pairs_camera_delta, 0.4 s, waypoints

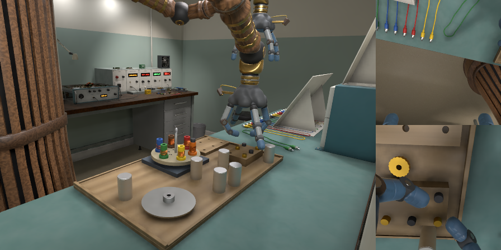R 197 38 868, -3 97 26, 99 0 12, 38, tips 0 -29 162, 143 0 160, 0 28 163, -144 0 160. L 303 -303 1107, -3 96 26, 31 26 -91, 195, tips 0 110 179, 110 0 179, 0 -110 179, -110 0 179. Camera 330, 3 -96 -26

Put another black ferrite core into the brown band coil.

R: position x=+1 y=+28 z=+7 rotation rx=+0.0 ry=+0.0 rz=-0.1 grip=-10 thumb thumb_x=+0 thumb_y=+5 thumb_z=+0 index index_x=+2 index_y=+0 index_z=-2 middle middle_x=+0 middle_y=-5 middle_z=+0 ring ring_x=-3 ring_y=+0 ring_z=-3 | L: position x=+0 y=+0 z=+1
